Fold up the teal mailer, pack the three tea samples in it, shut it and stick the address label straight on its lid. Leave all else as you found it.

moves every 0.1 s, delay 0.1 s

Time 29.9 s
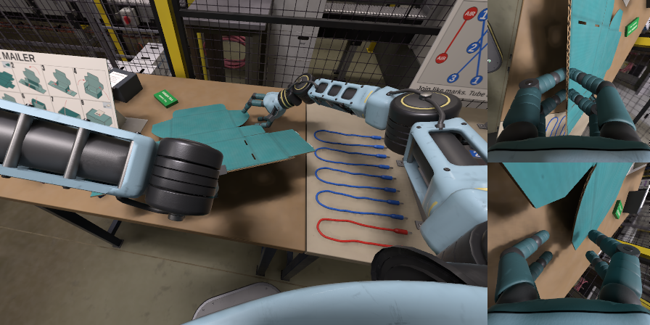C554 R505629396431568526437427525054t519465631i519535631m481536631r481465631e575563316 L477592307485584552477446581000t518505629i519493630m481492629r481504630e412522273

R457500496
R466499496502499499500 L500502498
R479498494508493497500 L501515494
R488498492513487495500 L503532489
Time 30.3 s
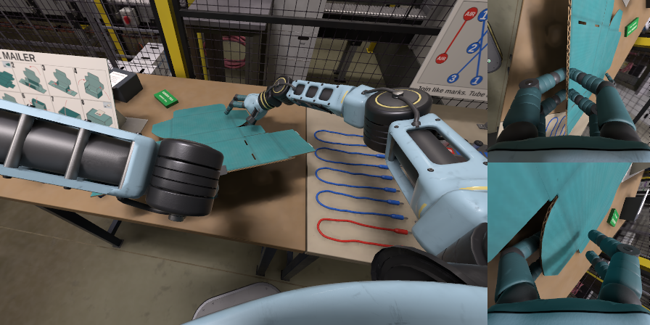C554 R491630395432568527436427524054t519465631i519535631m481536631r481465631e566564319 L477592307485584552477446581000t518505629i519493630m481492629r481504630e413522274

R495498493512488496500 L504547485
L505556483i500539465m500537469r500464470e520525518
L504560483e522529518
L503561485e522532517
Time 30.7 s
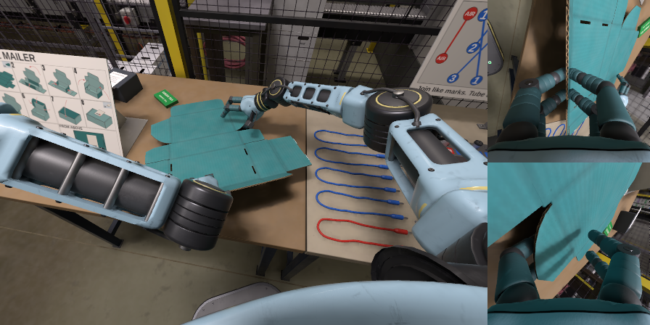C554 R489630393431568527431428507054t519465631i519535631m481536631r481465631e566564319 L478609303485584553476445580000t518505629i519493630m481492629r481505630e417528279

Rr500500501 L502554488e519533513
L502544490t500482490i500532476m500530479r500471479e513527510
L501527494t500494497i500512494m500511495r500489495
L500513496t500501500i500499500m500499500r500501500
